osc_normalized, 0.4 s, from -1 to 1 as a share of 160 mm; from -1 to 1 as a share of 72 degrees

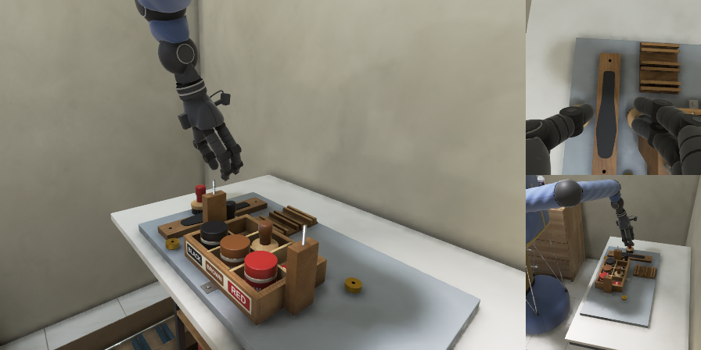R 787 46 169, 35 1 -94, 5 -100 0, 50, tips 0 -37 177, 15 35 178, -15 35 178. Base. Camera 445 -565 376, 58 75 -31, 80 -60 3

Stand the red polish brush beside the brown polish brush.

[-0.130, 0.404, -0.121, -0.007, 0.031, 0.014, 0.34, 0.000, 0.000, 0.000, 0.000, 0.000, 0.000, 0.000, 0.000, 0.000, 0.000, 0.000, 0.000]
